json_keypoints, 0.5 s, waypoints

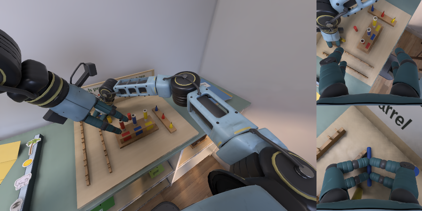R 636 10 27, 35 36 -87, 72 -69 0, 0, tips 19 -6 108, 19 7 108, -19 8 109, -19 -8 109. L 394 -19 233, 23 -40 -89, -87 -50 0, 112, tips 18 65 131, 19 -65 131, -19 -65 131, -19 65 131. Base. Camera 126 -43 470, 64 -38 -67, -51 -86 0
{"right": {"points": [594.5, -32.6, 131.4, 629.0, 17.3, 27.4, 643.4, 3.4, 27.4], "thumb": [18.5, -6.2, 108.1], "index": [18.6, 7.4, 108.4], "middle": [-18.6, 8.4, 109.2], "ring": [-18.6, -8.3, 109.2]}, "left": {"points": [366.6, 29.2, 339.7, 337.3, -51.6, 233.1, 451.4, 14.2, 233.3], "thumb": [18.5, 64.9, 131.2], "index": [18.6, -64.7, 131.0], "middle": [-18.6, -64.8, 131.1], "ring": [-18.6, 64.7, 131.0]}, "base": [0.0, 0.0, 0.000]}

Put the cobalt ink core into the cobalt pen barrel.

{"right": {"points": [608.8, -78.7, 211.1, 639.2, -10.9, 116.4, 646.5, -27.8, 108.7], "thumb": [18.5, -6.3, 108.2], "index": [18.6, 7.0, 107.2], "middle": [-18.6, 6.3, 107.5], "ring": [-18.6, -6.3, 107.5]}, "left": {"points": [366.3, 29.2, 340.3, 337.0, -51.5, 233.7, 451.1, 14.2, 233.9], "index": [18.6, -64.8, 131.0], "middle": [-18.6, -64.9, 131.0]}}
